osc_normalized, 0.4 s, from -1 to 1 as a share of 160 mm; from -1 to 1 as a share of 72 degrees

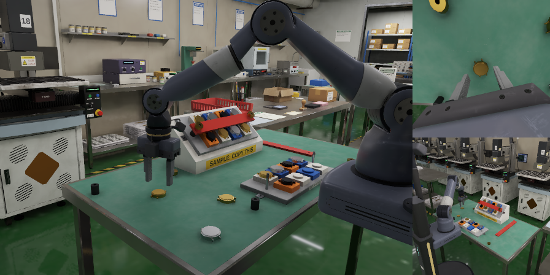R 536 355 50, 0 0 -100, -93 -36 0, 57. Base. Camera -129 871 404, 66 -70 -27, -72 -69 3

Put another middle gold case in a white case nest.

[-0.002, 0.004, -0.212, -0.001, 0.001, -0.007, -0.03, 0.000, 0.000, 0.000]
